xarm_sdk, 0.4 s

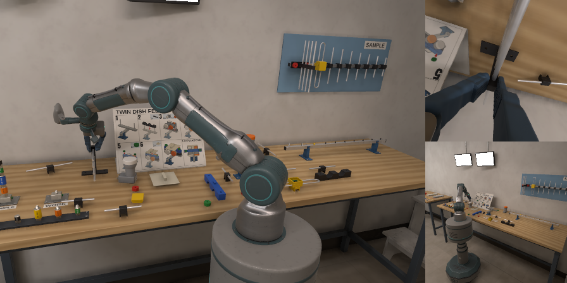R 798 247 122, 47 -18 -87, 37 93 0, 15. Base. Camera -517 712 631, 71 -63 -33, -65 -76 5
arm.set_servo_cartesian([798.4, 247.5, 121.6, 179.8, 30.0, 158.4])
arm.set_gripper_position(142)
base.move(0.0, 0.0, 0.0)

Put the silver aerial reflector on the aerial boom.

arm.set_servo_cartesian([798.2, 247.4, 132.8, 179.8, 30.0, 158.4])
arm.set_gripper_position(0)
